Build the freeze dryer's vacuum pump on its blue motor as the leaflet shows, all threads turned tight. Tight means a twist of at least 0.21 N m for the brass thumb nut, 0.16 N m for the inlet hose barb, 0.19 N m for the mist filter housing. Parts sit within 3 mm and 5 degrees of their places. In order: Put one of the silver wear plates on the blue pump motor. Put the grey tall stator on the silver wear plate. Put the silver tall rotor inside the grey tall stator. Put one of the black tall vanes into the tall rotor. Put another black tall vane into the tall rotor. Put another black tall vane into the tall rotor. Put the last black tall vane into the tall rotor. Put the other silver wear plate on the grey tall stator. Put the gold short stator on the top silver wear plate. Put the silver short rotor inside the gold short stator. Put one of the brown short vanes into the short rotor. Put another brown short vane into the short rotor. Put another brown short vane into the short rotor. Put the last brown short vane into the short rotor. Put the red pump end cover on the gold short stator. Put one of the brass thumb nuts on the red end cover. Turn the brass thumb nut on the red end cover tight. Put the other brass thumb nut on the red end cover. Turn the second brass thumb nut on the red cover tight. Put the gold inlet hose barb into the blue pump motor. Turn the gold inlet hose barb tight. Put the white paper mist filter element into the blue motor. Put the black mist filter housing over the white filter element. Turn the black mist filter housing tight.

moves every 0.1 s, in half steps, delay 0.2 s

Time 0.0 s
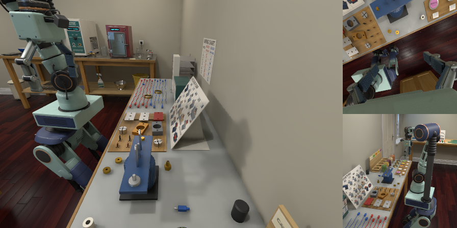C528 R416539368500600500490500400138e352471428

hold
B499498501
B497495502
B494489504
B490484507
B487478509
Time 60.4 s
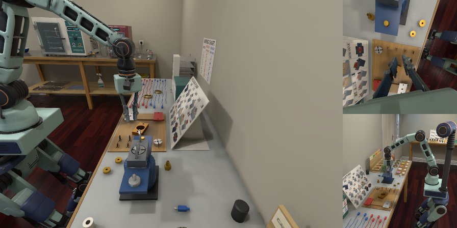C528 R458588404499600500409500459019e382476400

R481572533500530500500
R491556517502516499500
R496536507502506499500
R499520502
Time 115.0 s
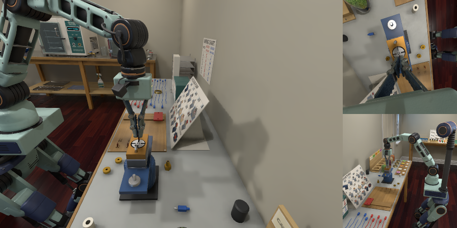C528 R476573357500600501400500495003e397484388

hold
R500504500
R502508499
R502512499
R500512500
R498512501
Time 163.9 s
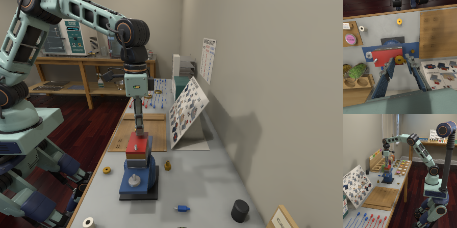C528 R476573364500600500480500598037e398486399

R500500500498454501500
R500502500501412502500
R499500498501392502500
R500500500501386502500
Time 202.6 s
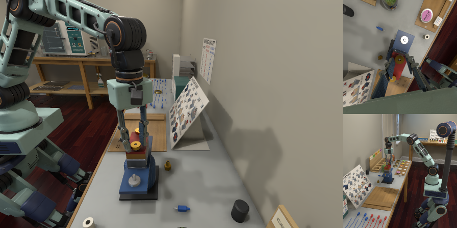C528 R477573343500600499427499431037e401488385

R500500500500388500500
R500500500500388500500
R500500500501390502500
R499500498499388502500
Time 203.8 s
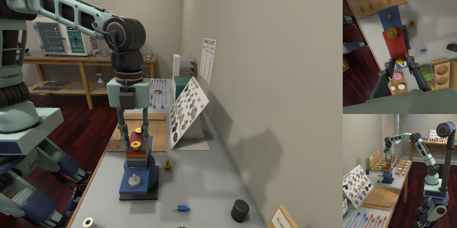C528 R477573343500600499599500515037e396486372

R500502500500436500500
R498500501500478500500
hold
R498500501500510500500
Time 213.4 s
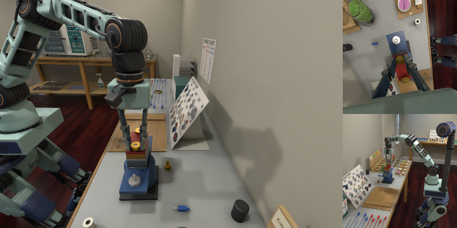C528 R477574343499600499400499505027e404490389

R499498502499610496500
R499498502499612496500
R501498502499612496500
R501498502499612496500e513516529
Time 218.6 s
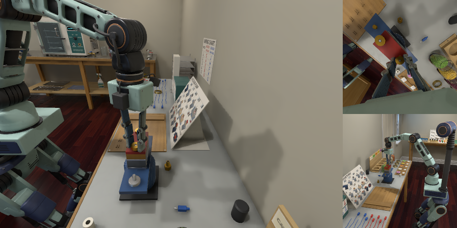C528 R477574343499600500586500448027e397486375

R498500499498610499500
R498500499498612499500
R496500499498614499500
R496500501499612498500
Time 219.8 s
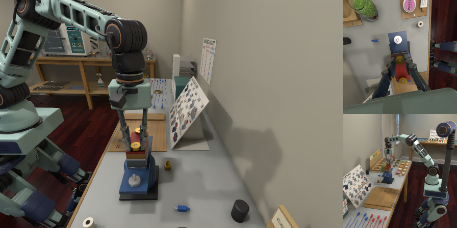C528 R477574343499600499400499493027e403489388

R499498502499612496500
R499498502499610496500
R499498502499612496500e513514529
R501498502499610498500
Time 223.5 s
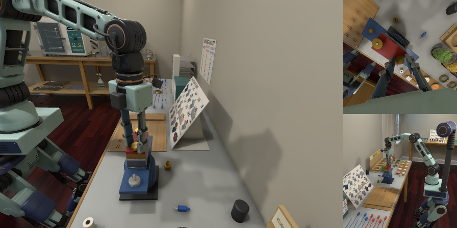C528 R477574343499600499589500453037e397486375

R500500500501390502500
R499500498501388502500
R500500500501414502481
R500500500500460500500
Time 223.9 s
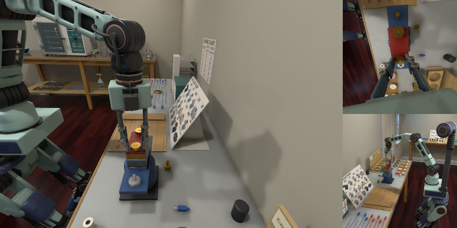C528 R477574343500600499594501535037e396486371

hold
R500500500500500500500
hold
hold
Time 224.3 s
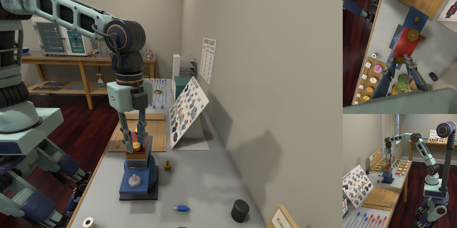C528 R477574343500600499573501569027e395486369

R498500501500524500500
R498500501500568500500
R498500501500598500500
R498500499499608498500
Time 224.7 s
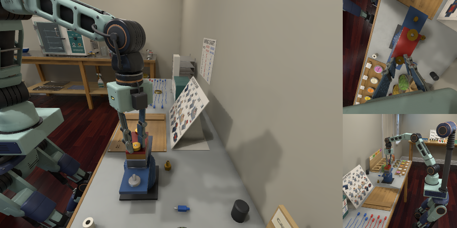C528 R477574343500600499577501563027e395486369

R498500499499610498500
R498500499499610498500
R498500499499608498500
R498500499499608498500
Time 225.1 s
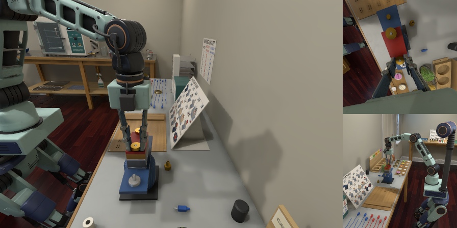C528 R477574343499600499600501491027e397487373

R498498499499610498500
R498498499498608499500
R498498499498608499500
R498498499498606499500e509500529
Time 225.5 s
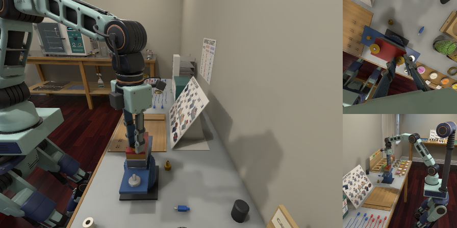C528 R477574343499600500563500422027e398487376

R498498501498610499500
R498498501498610499500
R498498501498608499500
R498498501499606498500
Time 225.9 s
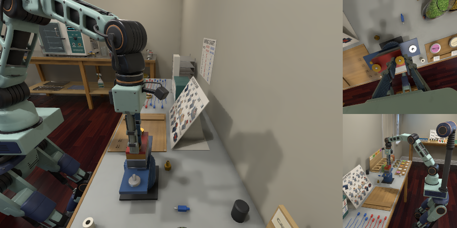C528 R477575343500600500487500401027e400487381

R498498501499606498500
R498498501499608498500
R498498501499606498500
R498498501499606498500
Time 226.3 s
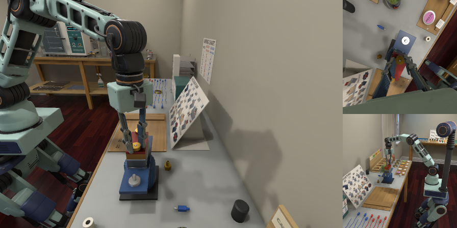C528 R477575343500600499418499442027e402488386

R498498501499594498500
R498498501499574498500
R498498501499560498500
R498496501499556496500
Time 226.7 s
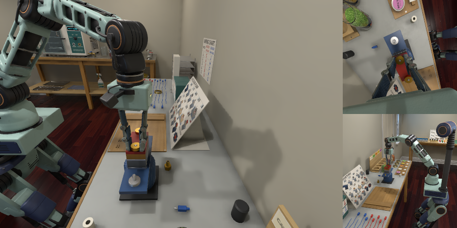C528 R477575343499600499401499516027e405490389

R498496501499554496500
R498496501499556498500e506506519
R498496501499542498500
hold
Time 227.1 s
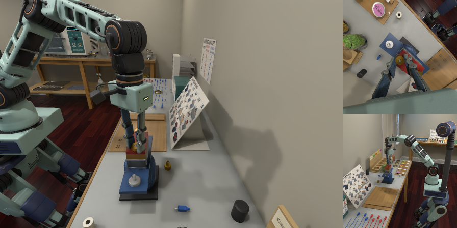C528 R477575343500600500418500557027e406491392

R500496500498504501500
hold
hold
R498496501499518498500
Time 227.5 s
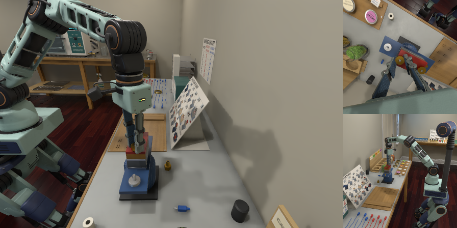C528 R477575343499600500430500571027e407492394

R498496501499538498500
R498496501499546498500
R500496500499548498500
R500496500499546498500
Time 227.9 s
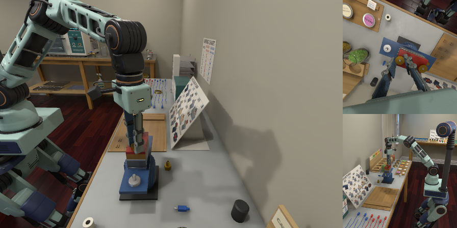C528 R477575343500600500440500580027e407492394

R500496500499542498500
R500496500498528499500
hold
R500496500500504500500
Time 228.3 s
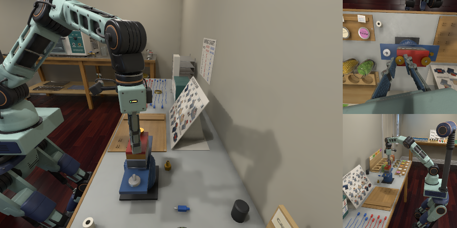C528 R477575343500600500470500595027e408494396

hold
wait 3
R498494501
hold
R498492501
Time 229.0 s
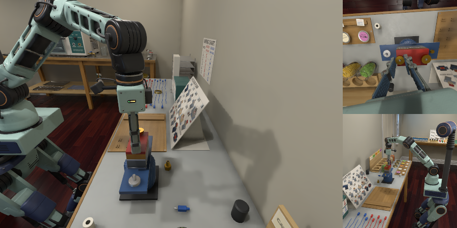C528 R477575343500600499475500597027e408494397

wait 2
R498492501500522500500
R498492501499542498500
R498492501499552498500
R498492501500548500500
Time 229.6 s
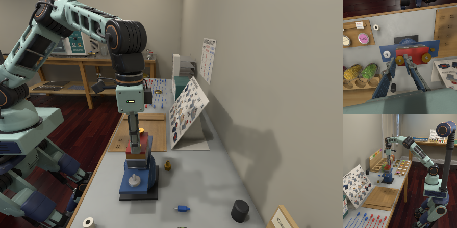C528 R477575343500600499485500599027e408494397

R498492501500532500500
hold
hold
R498498501500500500500
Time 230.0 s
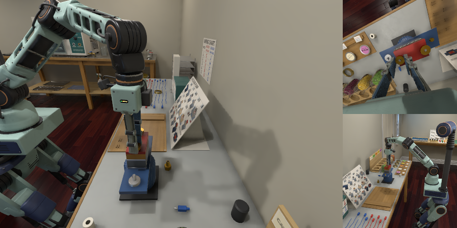C528 R477575343500600500511500599027e410495398

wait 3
R498498501500500500510
R498498501500500500509
hold
hold
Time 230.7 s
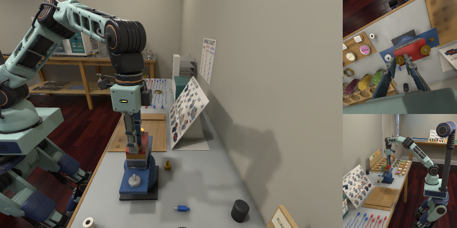C528 R477575343500600500511500599029e409495398

hold
R500490500500502500500
R500474500
R504456505500492500500
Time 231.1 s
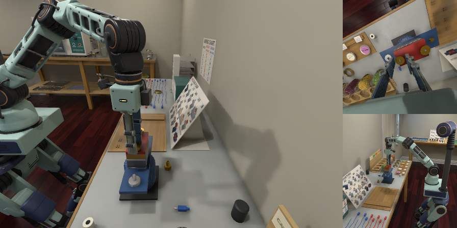C528 R477574343500600500511500599036e409495398

R509444510500480500505
R520454523501454502500
R530474535501426502500
R539490545501410502500
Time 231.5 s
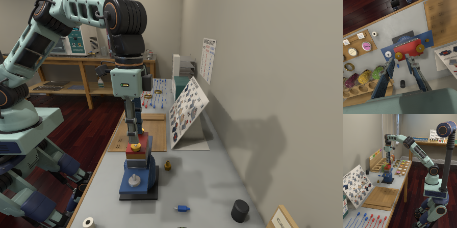C528 R478564345500600499501501600040e408493397

R539498546501404502500
R540504548500402500500
R539506546500402500500
R537506545500400500500
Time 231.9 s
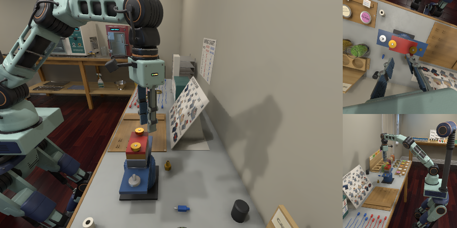C528 R486562354499600499438500578041e409494395

R536510543502402501500
R533516538502402501500
R528524531500402500500
R523532526500400500500e511512503
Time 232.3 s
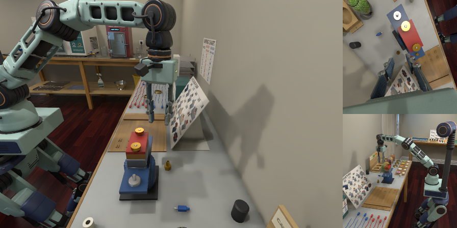C528 R494564364499600500401499514041e412497394

R517538522502400499500e511512501
R514548517502402499500
R509554510500402500500
R506568506500408500500
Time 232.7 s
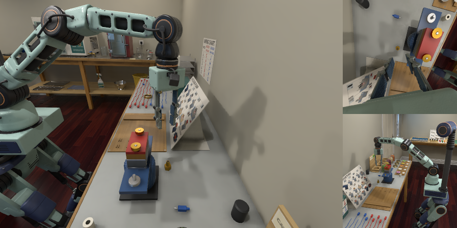C528 R499572370499600500419499442041e415501394

R504588505500416500500
R502600501500444500500
R502602499500478500500
R500592500
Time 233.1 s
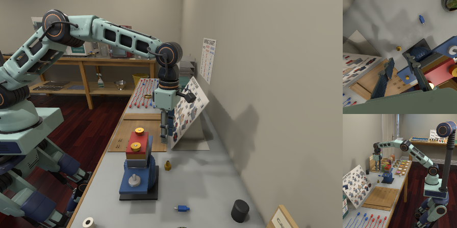C528 R500589371499600500471500404041e416503392

R498576501500500500500
R500548500
R500532500
R501514502
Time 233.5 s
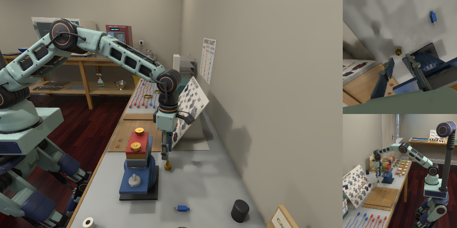C528 R500607371499600500476500403041e420508392

hold
R500500500
hold
hold
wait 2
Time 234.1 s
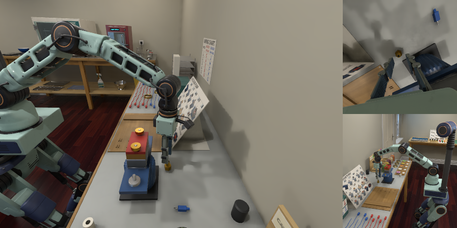C528 R500610371499600500476500403041e421510392

R500504500
hold
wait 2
R503508503
R507518504500498500500
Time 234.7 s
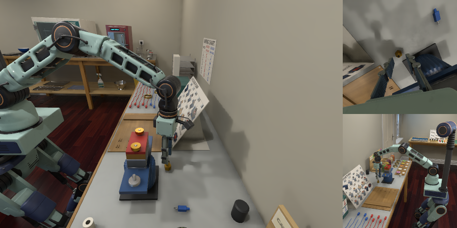C528 R500611371499600500476500403041e421510392

R507530504
R504538501
R500542500
R500540500
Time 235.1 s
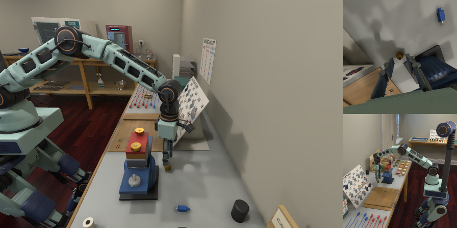C528 R501615372499600500477500403041e423512392

R500532500
R500522500
R500508500
R500502500500500500482
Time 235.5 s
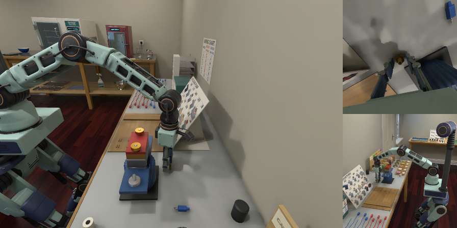C528 R501623372499600500477500403041e425516392

hold
hold
hold
hold
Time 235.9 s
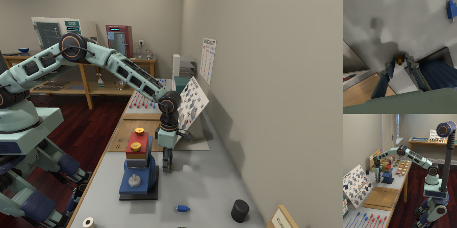C528 R501624372499600500477500403030e425517391

hold
R500498500499500498493
R500488500499500498504
R500470500
R500442500
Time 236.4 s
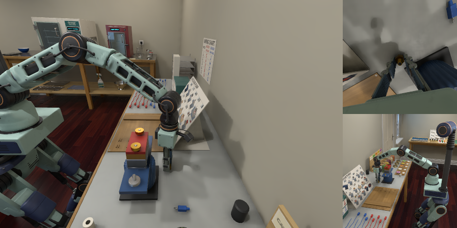C528 R501624372499600500477500403028e425516392

R500416500
R500392500
R498380501
R498376501501494502500
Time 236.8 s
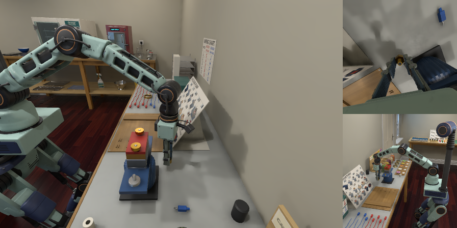C528 R501612372500600500477500403028e422511392

R496374501501484502500
R489382504501456502500e478472496
R478386505499428502500
R454404512499410502500
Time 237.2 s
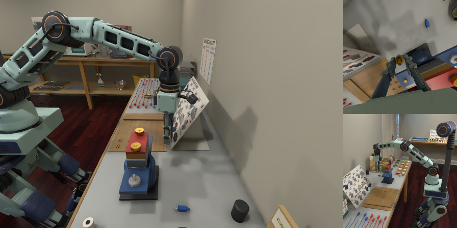C528 R501585372500600500482500402028e416503391

R430428517501402502500
R415460522501408502500
R415488522501422502500
R433520519501442502500
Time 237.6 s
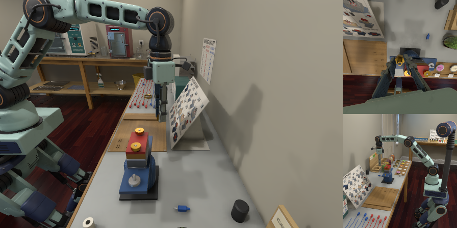C528 R491564374500600499545499411028e405490390

R454544514501462502500
R479566506501482502500
R494576502
R500576500
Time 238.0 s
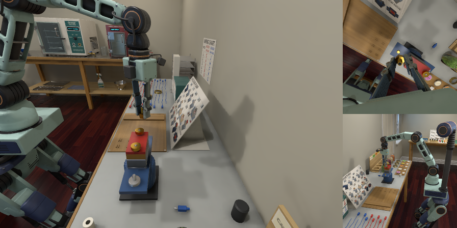C528 R476567378500600499580499440028e391480391

R500566500
R498548501
R500530500
R500512500
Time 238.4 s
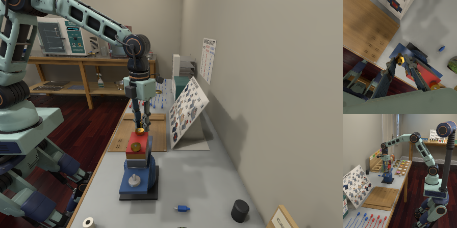C528 R475583379499600500581500441028e395482390

hold
hold
R500500500
R500504500
R498506499
